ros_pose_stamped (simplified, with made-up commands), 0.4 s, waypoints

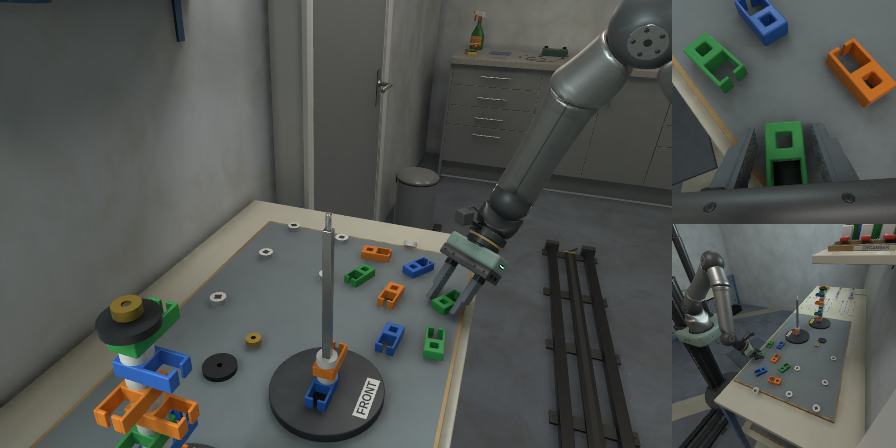R 527 -21 29, 39 51 -77, 80 -60 0, 48. Base. Camera 496 734 566, 27 -84 -46, -95 -32 2
pose: {position: {x: 0.5273, y: -0.0209, z: 0.0292}, orientation: {x: -0.842, y: -0.419, z: -0.304, w: 0.149}}
gripper: {position: 0.0483}
base: {forward: 0.0000, left: 0.0000, turn_left: 0.000}

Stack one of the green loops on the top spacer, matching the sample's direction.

pose: {position: {x: 0.5273, y: -0.0208, z: 0.0302}, orientation: {x: -0.842, y: -0.419, z: -0.304, w: 0.149}}
gripper: {position: 0.0000}
base: {forward: 0.0000, left: -0.0002, turn_left: 0.000}
